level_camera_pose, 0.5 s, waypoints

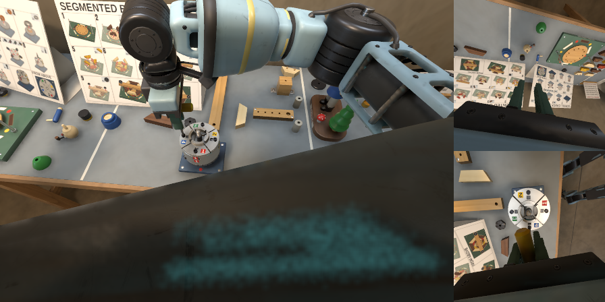R -113 369 297, 0 100 0, 5 0 -100, 18. L -476 227 244, -14 82 56, -98 -19 4, 21. Base. Head -15 60. Camera 542, 0 87 50, 100 0 0
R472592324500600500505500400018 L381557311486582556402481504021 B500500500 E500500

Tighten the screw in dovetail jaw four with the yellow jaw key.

R472592324500600500414500449000 L381557311487582555402481505021 E501500
